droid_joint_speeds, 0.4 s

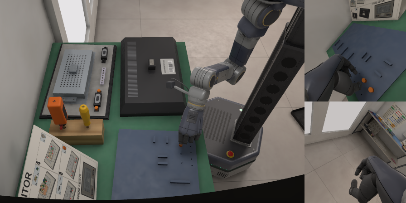R joints 42 49 6 52 -2 -64 -4, 532 -634 78, 0 0 -100, 73 -69 0, 4, tips 18 33 106, 18 61 108, 7 43 74, -10 40 66, -22 39 60. L joints 45 7 23 111 -18 -84 23, 195 571 69, 0 0 -100, 9 -100 0, 12, tips 15 -27 125, 15 -66 126, 6 -44 74, -10 -40 66, -21 -39 60. Torso joints 619. Base. Camera 146 1099 935, 19 -58 -79, -93 -37 4

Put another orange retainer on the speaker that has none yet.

[0.00, 0.00, 0.00, 0.00, 0.00, 0.00, 0.00, 0.95, 0.000, 0.000, 0.000, 0.000, 0.000, 0.000, 0.000, 0.000, 0.000, 0.000, 0.000, 0.000, 0.000, 0.000, 0.000, -0.01, -0.07, 0.00, -0.08, 0.02, 0.13, 0.06, 0.87, 0.000, 0.000, 0.000, 0.000, 0.000, 0.000, 0.000, 0.000, 0.000, 0.000, 0.000, 0.000, 0.000, 0.000, 0.000, 0.000, 0.000, 0.000, 0.000]
